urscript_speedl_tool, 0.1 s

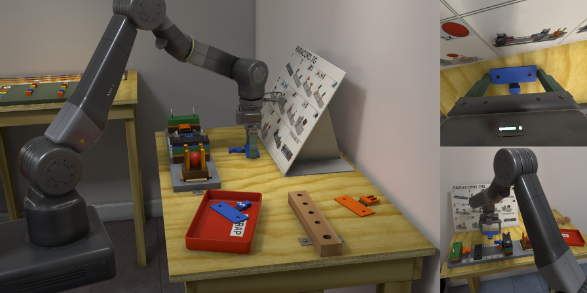R 79 562 1453, 0 100 -1, 3 -1 -100, 104. Base. Camera 1395, -1 36 93, 100 2 0

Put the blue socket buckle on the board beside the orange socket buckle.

speedl(in_tool([0.000, 0.000, 0.000, 0.00, 0.00, 0.00]), a=5)
rq_move(39)
set_base([0.000, 0.000, 0.00])
